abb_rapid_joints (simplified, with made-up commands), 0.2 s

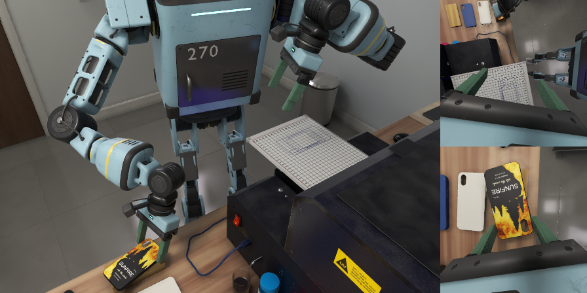R joints 47 40 -60 94 -150 91 109, 456 -313 47, 18 -34 -92, -88 -47 0, 74. L joints 88 27 -56 109 -85 100 -19, 393 53 406, -5 -36 -93, -99 17 -1, 105. Torso joints 505. Camera 1027 -309 814, -74 25 -62, 32 95 0
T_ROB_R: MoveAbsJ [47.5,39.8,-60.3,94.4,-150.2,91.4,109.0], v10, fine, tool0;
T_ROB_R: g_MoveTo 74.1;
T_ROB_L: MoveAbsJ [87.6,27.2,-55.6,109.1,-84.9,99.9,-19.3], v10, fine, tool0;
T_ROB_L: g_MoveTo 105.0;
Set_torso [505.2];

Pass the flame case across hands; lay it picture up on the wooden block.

T_ROB_R: MoveAbsJ [47.4,39.8,-60.3,94.4,-150.3,91.3,109.0], v10, fine, tool0;
T_ROB_R: g_MoveTo 101.1;
